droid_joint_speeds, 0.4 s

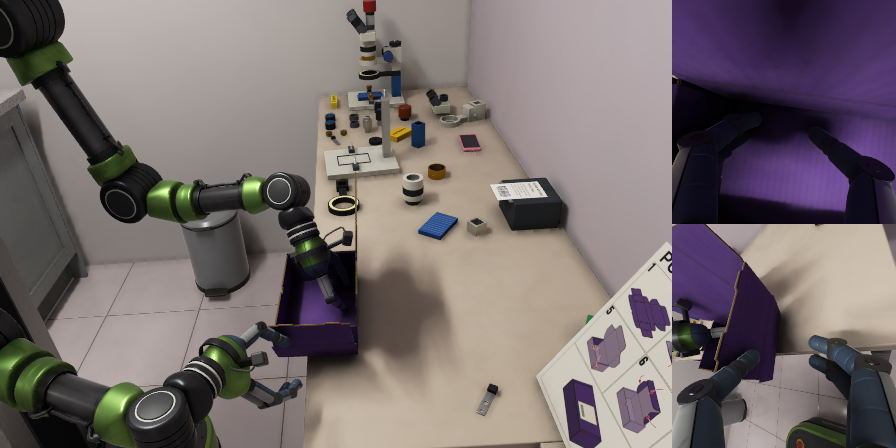R joints 25 -5 98 87 -92 57, 529 -199 840, 64 52 -57, 13 -80 -58, 54, tips 0 -36 145, 12 35 146, -12 35 146. L joints -15 14 86 32 -72 94, 621 40 781, 38 5 -92, 0 -100 -5, 58, tips 0 35 144, 12 -32 146, -12 -47 145. Torso joints 582. Base. Camera 647 -808 1482, -2 85 -53, 100 -2 -8

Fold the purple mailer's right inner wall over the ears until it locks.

[-0.41, 0.18, -0.13, -0.01, 0.31, 0.28, 0.56, 0.000, -0.004, 0.000, 0.000, 0.000, 0.000, 0.000, 0.000, 0.000, 0.00, 0.00, 0.00, 0.00, 0.00, 0.00, 0.47, 0.000, 0.029, 0.005, 0.000, -0.023, 0.002, 0.000, -0.019, 0.001, 0.000, 0.000, 0.000, 0.000]
